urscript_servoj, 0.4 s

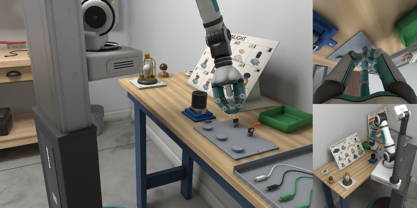R joints 35 30 127 -64 27 127, 370 -338 60, -10 -43 -90, -20 -88 44, 1, tips 0 -5 144, 11 -5 145, 5 9 146, -6 9 145, -10 -5 145. Torso joints 769. Base. Camera -349 -864 405, 56 75 -36, 80 -60 0
servoj([0.6045, 0.5218, 2.2171, -1.1148, 0.4695, 2.2185])
rq_move(253)
set_thumb([0.000, -0.005, 0.144])
set_index([0.011, -0.005, 0.145])
set_middle([0.005, 0.009, 0.146])
set_ring([-0.006, 0.009, 0.145])
set_little([-0.010, -0.005, 0.145])
set_torso([0.769])
set_base([0.000, 0.000, 0.0000])

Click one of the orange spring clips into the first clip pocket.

servoj([0.5979, 0.4774, 2.2283, -1.0522, 0.4874, 2.1552])
rq_move(215)
set_thumb([0.000, 0.016, 0.128])
set_index([-0.020, 0.007, 0.119])
set_middle([-0.013, -0.018, 0.120])
set_ring([0.013, -0.018, 0.119])
set_little([0.020, 0.007, 0.119])
set_base([0.000, 0.000, 0.0001])
